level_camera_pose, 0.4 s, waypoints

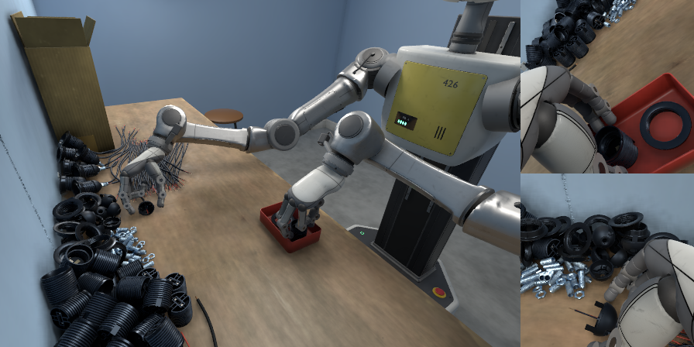R -265 432 547, 27 79 -55, -90 0 -44, 32, tips 13 17 134, 17 84 136, 7 47 80, -11 43 71. L 104 414 470, 0 100 0, 85 0 52, 47, tips 13 -19 134, 25 -83 135, 7 -82 135, -11 -43 71. Camera 455, 2 51 86, 100 -4 0
R434608387527579445410500456032t500500500i500500500m500500500r500500500 L526604368500600500585500552047t500500500i500500500m500500500r500500500

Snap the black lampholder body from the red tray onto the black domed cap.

R434608387527579445410500456022t501505500i500490500m499500500 L526604368500600500585500552032t502491500i500507500m500508500r500500499
